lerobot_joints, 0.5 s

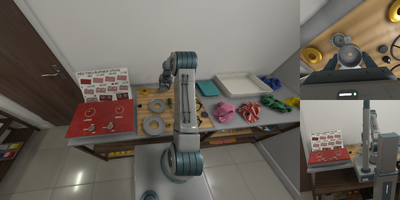R joints 5 49 1 81 0 51 21, 664 -50 111, 0 0 -100, -43 -90 -1, 75. Torso joints 553. Base. Camera -1 144 758, 63 -6 -78, -9 -100 0
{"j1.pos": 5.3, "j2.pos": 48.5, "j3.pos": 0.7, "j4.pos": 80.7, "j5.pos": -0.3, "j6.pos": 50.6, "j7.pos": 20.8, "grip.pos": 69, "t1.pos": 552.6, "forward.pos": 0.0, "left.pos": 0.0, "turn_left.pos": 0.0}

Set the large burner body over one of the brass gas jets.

{"j1.pos": -9.1, "j2.pos": 42.6, "j3.pos": 1.9, "j4.pos": 90.5, "j5.pos": -1.0, "j6.pos": 47.1, "j7.pos": 31.4, "grip.pos": 60, "t1.pos": 552.5, "forward.pos": 0.0, "left.pos": 0.0, "turn_left.pos": 0.0}
